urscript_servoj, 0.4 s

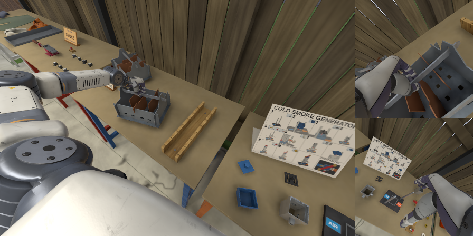R joints -43 80 89 118 93 -98 18, 363 -468 507, 0 0 -100, 100 0 0, 96, tips 15 -12 123, 21 106 124, 4 106 125, -13 107 122, -28 104 102. L joints 54 81 -77 80 87 -25 4, 547 569 161, 9 -2 -100, -99 -6 -9, 9, tips 15 -34 125, 19 -58 126, 5 -57 124, -13 -52 121, -28 -54 109. Torso joints 811. Head 33 50. Camera 115 42 718, 54 35 -77, 54 -84 0
servoj([-0.7564, 1.3887, 1.5528, 2.0679, 1.6151, -1.7149, 0.3184]) # right
rq_move(0) # right
set_thumb([0.015, -0.012, 0.123]) # right
set_index([0.021, 0.106, 0.124]) # right
set_middle([0.004, 0.106, 0.125]) # right
set_ring([-0.013, 0.107, 0.122]) # right
set_little([-0.028, 0.104, 0.102]) # right
servoj([0.9460, 1.4141, -1.3474, 1.4048, 1.5194, -0.4328, 0.0685]) # left
rq_move(232) # left
set_thumb([0.015, -0.034, 0.125]) # left
set_index([0.019, -0.058, 0.126]) # left
set_middle([0.005, -0.057, 0.124]) # left
set_ring([-0.013, -0.052, 0.121]) # left
set_little([-0.028, -0.054, 0.109]) # left
set_torso([0.811])
set_head([0.5744, 0.8732])

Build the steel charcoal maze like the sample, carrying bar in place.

servoj([0.9801, 1.4495, -1.3140, 1.4473, 1.5119, -0.5008, 0.0808]) # left
rq_move(148) # left
set_thumb([0.015, -0.019, 0.124]) # left
set_index([0.020, -0.074, 0.125]) # left
set_middle([0.005, -0.074, 0.125]) # left
set_ring([-0.013, -0.075, 0.121]) # left
set_little([-0.028, -0.077, 0.109]) # left
